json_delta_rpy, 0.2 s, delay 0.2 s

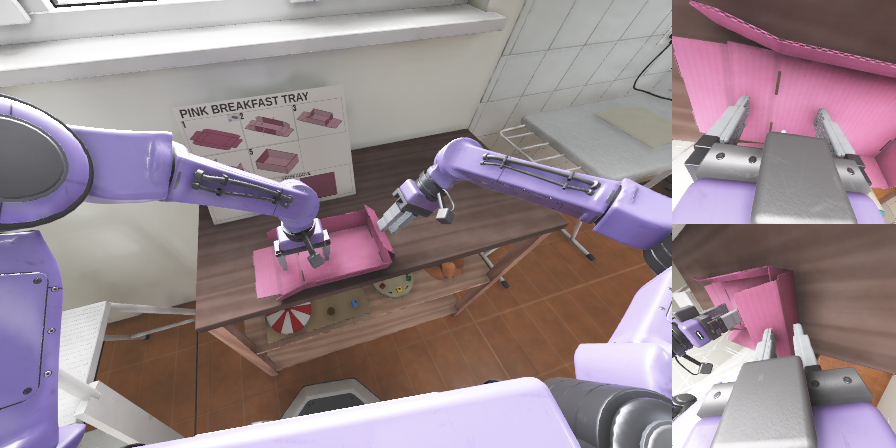R 476 -192 75, -7 57 -82, 10 -81 -57, 28. L 450 19 14, 1 0 -100, 13 -99 0, 94. Base. Camera 118 -10 576, 60 -9 -79, -14 -99 0

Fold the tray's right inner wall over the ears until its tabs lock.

{"right": {"position": {"x": -0.4, "y": 3.8, "z": -8.7}, "rotation": {"roll": -7.1, "pitch": -0.6, "yaw": 0.0}}}
